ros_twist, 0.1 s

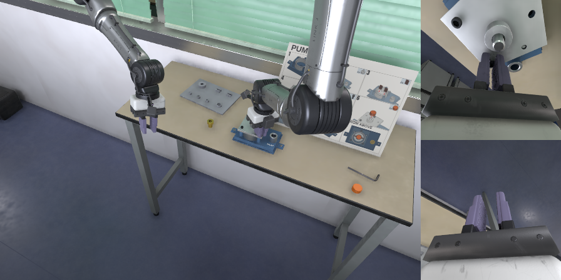R 253 -127 149, 31 16 -94, 89 -40 22, 20. L -38 108 70, 0 0 -100, -89 46 0, 9. Base. Camera 624 460 798, -51 -45 -73, -66 75 0

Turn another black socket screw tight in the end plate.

right_twist: {linear: {x: 0.000, y: 0.000, z: 0.000}, angular: {x: 0.00, y: 0.00, z: 0.00}}
right_gripper: {position: 0.020}
left_twist: {linear: {x: 0.000, y: 0.000, z: 0.000}, angular: {x: 0.03, y: -0.02, z: 0.00}}
left_gripper: {position: 0.024}
cmd_vel: {linear: {x: 0.000, y: 0.000}, angular: {z: 0.00}}
